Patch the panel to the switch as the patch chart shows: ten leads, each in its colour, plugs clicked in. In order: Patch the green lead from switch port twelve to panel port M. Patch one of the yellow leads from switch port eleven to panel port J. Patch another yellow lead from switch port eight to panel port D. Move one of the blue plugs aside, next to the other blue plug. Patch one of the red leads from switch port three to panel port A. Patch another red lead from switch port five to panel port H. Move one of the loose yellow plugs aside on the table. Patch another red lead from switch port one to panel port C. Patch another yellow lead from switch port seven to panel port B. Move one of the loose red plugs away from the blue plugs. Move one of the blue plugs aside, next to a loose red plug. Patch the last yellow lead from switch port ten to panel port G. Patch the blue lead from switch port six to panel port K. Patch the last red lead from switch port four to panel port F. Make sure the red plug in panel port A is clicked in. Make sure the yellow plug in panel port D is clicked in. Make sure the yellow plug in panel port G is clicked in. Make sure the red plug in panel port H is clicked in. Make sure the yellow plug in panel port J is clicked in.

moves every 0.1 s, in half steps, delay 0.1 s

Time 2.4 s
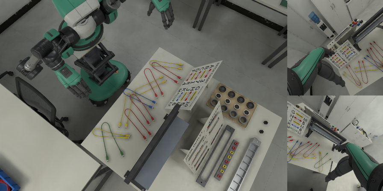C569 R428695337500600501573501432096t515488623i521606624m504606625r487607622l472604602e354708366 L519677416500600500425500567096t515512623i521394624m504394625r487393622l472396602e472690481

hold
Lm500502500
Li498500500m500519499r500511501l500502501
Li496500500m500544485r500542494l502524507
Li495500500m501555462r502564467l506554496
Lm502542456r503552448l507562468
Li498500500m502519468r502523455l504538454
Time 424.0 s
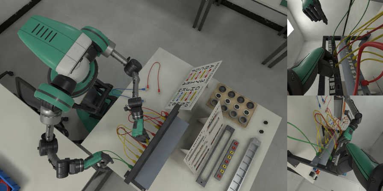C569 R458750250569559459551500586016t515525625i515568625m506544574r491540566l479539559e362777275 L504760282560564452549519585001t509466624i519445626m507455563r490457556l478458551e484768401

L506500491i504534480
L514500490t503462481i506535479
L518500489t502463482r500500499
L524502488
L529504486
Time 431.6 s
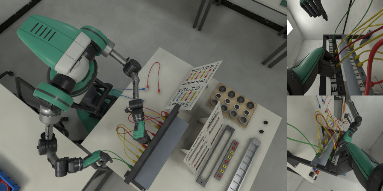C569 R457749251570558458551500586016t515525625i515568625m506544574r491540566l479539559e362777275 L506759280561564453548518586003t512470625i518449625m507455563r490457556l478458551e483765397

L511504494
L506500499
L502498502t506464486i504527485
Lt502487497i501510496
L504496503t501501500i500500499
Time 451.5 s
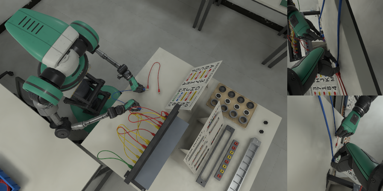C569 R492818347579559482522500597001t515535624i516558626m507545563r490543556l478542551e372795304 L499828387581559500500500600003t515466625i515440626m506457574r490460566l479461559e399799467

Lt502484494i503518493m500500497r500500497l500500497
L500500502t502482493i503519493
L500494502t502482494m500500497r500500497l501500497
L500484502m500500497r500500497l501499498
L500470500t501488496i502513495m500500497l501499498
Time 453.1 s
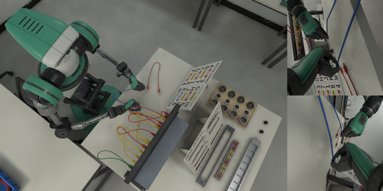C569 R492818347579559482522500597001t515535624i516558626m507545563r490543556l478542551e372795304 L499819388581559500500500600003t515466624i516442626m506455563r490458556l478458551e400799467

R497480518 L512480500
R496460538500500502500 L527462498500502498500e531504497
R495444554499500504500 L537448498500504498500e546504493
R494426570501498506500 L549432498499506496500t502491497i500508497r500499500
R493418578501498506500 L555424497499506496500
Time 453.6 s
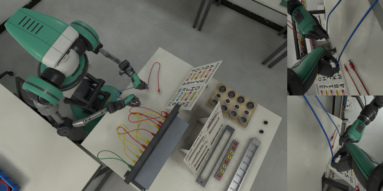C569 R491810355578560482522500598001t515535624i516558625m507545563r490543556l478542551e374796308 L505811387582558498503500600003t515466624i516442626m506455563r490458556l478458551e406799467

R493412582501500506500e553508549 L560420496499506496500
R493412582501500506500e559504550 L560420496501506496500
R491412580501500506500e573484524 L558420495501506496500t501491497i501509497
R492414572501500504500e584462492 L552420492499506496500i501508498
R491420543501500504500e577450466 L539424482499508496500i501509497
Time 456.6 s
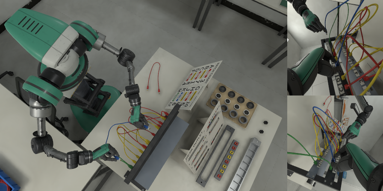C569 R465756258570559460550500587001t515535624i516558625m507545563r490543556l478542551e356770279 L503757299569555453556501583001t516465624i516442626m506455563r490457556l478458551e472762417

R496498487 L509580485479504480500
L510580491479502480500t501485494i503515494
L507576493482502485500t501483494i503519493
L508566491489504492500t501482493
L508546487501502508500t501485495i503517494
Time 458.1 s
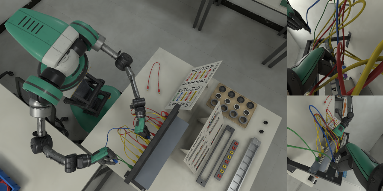C569 R464755256570559459550501587001t515535624i516558625m507545563r490543556l478542551e356770278 L507783291562561450559507580003t515466625i516442626m506455563r490457556l478458551e468766412

hold
hold
Rt503520493
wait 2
L500496500502498498500
L498494498507496497500
L499492496509496495500
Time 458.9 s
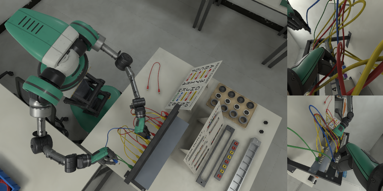C569 R464755256570559459550501587001t515535625i516559626m507545563r490543556l478542551e356770278 L507783291562561450559506581002t515466625i516442626m506455563r490457556l478458551e468766412

L499494496507496493500
L500494498505496495500
L498496500502498498500
L500498500
hold
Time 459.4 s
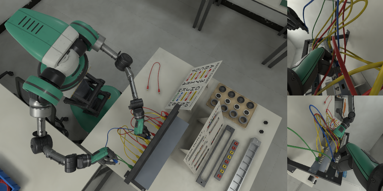C569 R464755256570559459550501587001t515535625i516559626m507545563r490543556l478542551e356770278 L507782290566561455556500583002t515466625i516442626m506455563r490457556l478458551e468764410

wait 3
L500500500
L502500498
L505500497
L507500495
L507500493
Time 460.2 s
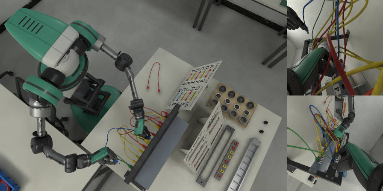C569 R464755256570559459550501587001t515535625i516559626m507545563r490543556l478542551e356770278 L507782290566561455556500583002t515466625i516442626m506455563r490457556l478458551e468763409

L507500493
L505498495
L507500497t500488496i502512496
L505500497t500486495i502514495
Lt501484495i503516494
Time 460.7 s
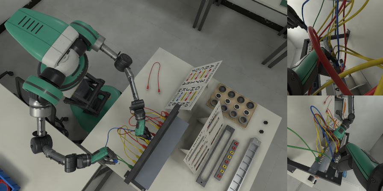C569 R464755256570559459550501587001t515535625i516559626m507545563r490543556l478542551e356770278 L508782289566561455557500582002t516466625i516442626m506455563r490457556l478458551e468763408

Lt501483494i503518493
Lt501481493i504519492
Lt501480493i504520492
Li503520492
hold
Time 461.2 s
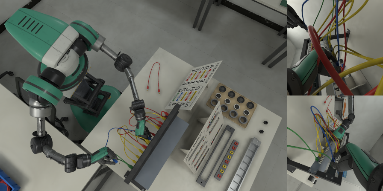C569 R464755256570559459550501587001t515535625i516559626m507545563r490543556l478542551e356770278 L509782288566561455556500583002t517465624i520442626m506455563r490457556l478458551e468762408

hold
hold
hold
L511498498t501477491i504524490
L517498497t503466484i507533482m500500501
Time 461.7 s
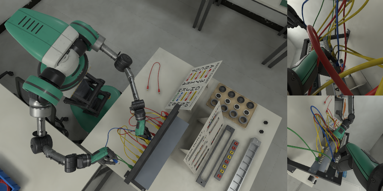C569 R464755256570559459550501587001t515535625i516559626m507545563r490543556l478542551e356770278 L509782288565561455556500583002t516465624i516442626m506455563r490457556l478458551e468762408

L521498495t503464482i507535480
L521500493
L525502494i507535480
L530504491
L534506489
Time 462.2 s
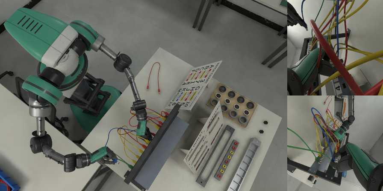C569 R463755256570558459550501587001t515535625i516559626m507545563r490543556l478542551e356770278 L510782288565561455557500582000t517464624i516442626m506455563r490457556l478458551e468761406

L536506490
L530504493
hold
hold
hold
hold
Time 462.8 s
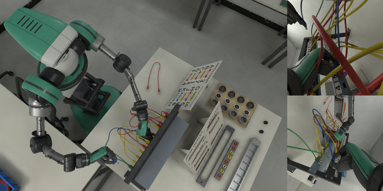C569 R463755256570558459550501587001t515535625i516559626m507545563r490543556l478542551e356770278 L511782287564561454558500582001t518465624i516443626m506455563r490457556l478458551e467760404

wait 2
L532504493t502462480i507538478m500500499e505482493
L534502493t503461479i508538477e509476493
L537500494e507476493
L539498494e504478490
L542496493e502480490
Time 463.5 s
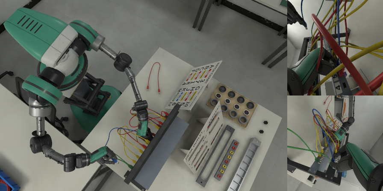C569 R463755256570558459550501587001t515535625i516559626m507545563r490543556l478542551e356770278 L512782287564562454558500582000t519464624i517443626m506455563r490457556l478458551e469758405

L544496493498496498500
L509506497500500502500
R509504495
hold
L511504496500498498500
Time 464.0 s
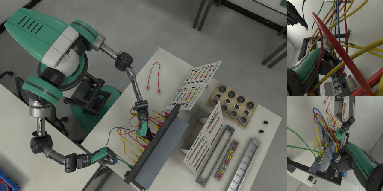C569 R464755256570559459550501587001t515535625i516559626m507545563r490543556l478542551e356770278 L512782287563563454559501581000t518464624i516443626m506455562r490457556l478458551e469757406

hold
hold
hold
L511502498
L510500500
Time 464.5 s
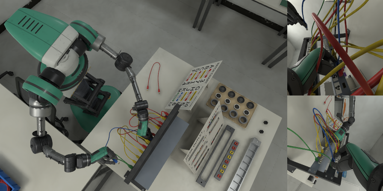C569 R464755256570558459550501587001t515535625i516559626m507545563r490543556l478542551e356770278 L512782287563563454559500581000t518464624i516443626m506455562r490457556l478458551e469757406

L512498500
L512496502
hold
hold
hold
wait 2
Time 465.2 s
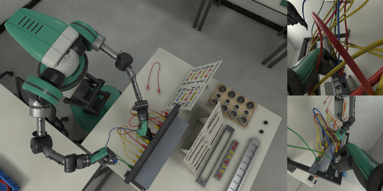C569 R464755256570559459550500587001t515535625i516559626m507545563r490543556l478542551e356770278 L512782287563563454559500581000t518464624i516442626m506455562r490457556l478458551e470757406

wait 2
L516498499
L523500496
L529500495
L534502493
L536502494
hold
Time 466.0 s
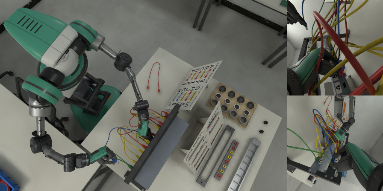C569 R463755256570558459550501587001t515535625i516559626m507545563r490543556l478542551e356770278 L512782287562563454559500580000t519464624i516443626m506455562r490457556l478458551e469756405

hold
hold
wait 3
L525504494
L517504495t501462480
L513504494t500471487i505529485m500500502r500501502l500501501
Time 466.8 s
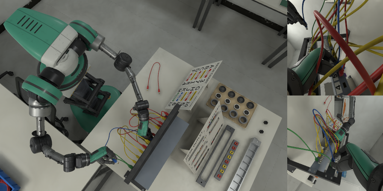C569 R463755256570558459550501587001t515535625i516559626m507545563r490543556l478542551e356770278 L512782287562563454560500580000t519464624i517443626m506455562r490457556l478458551e469756405

L509504493t497490496i501509495m500501507r500502507l501502505
Lt496505500i499494500m500500507r500502506l500501506
Lt496507500i499492500m500501509l501502507
L509502495t496507501i499491501r500500503
R504502499 L509502497t495507500i498491501r500500504
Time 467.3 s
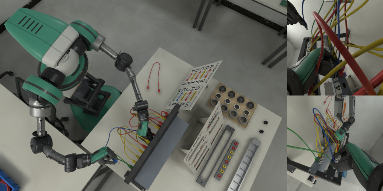C569 R464755256570558459550501587001t515535625i516559626m507545563r490543556l478542551e356770278 L512782287563563455559500581003t518467624i516441624m507456570r490460562l478460557e469757405

R510500504 L504502501t495507501i498490502r500500505l500500501
R520500511498502498500 L497502504t494508501i498489502r500500505
R537498524499506496500 L488500510499500496500t494508501i498490502r500500504
R553498535499508496500 L479496515495500491500t495508501i498491501
R565502545500508498500 L477494516488500484500t498507501
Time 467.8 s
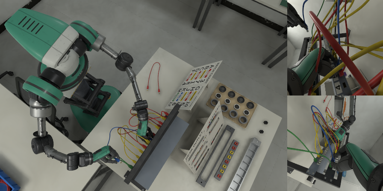C569 R467755258570557458552500586001t515535625i516559626m507545563r490543556l478542551e357770278 L511781288564562454558500581009t513470624i515435625m507457574r490460569l479461559e470758407

R571506546502508498500 L479490515484500475500t500507501
R569514534504508499500 L484488512481500470500t502504501
R560520518504508499500 L488486510481500470500t503498500i500502500r500500499
R544520503504506499500 L491478517485500479500t503495500i501505500r500500498
R527514496503502496500 L494466523492500489500i501506500
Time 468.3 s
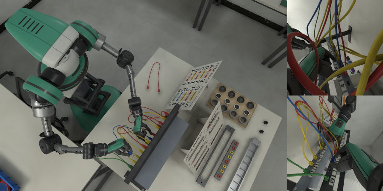C569 R484758266567558454558498582001t515535625i516558626m507545563r490543556l478542551e369771279 L507778291574542448558499581019t513477625i514429626m507457574r490460569l479461559e470766416

R513506494 L498444524503500505500r500500498
R505504497500500498500 L500430522513500518500t501502500i500499500r500500498
L499414516520500528500
L497416516521500532500
L494420523520500528500
